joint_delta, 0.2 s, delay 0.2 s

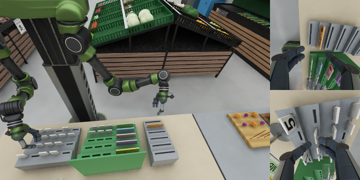R joints -22 -16 132 -7 -66 -152, 423 -67 957, 15 26 -95, -99 2 -15, 18, tips 0 -18 145, 12 17 147, -12 17 147. L joints 80 24 96 54 -107 129, 279 681 1017, 17 -17 -97, 99 5 17, 56, tips 0 37 145, 12 -36 147, -12 -35 146. Torso joints 671. Base. Camera 763 442 1730, -68 11 -72, 10 99 5

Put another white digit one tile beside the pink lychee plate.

R497481457491564511490t500504500i500495500m500494500 L500500500500500500501t500500500i500500500m500500500 B500500500
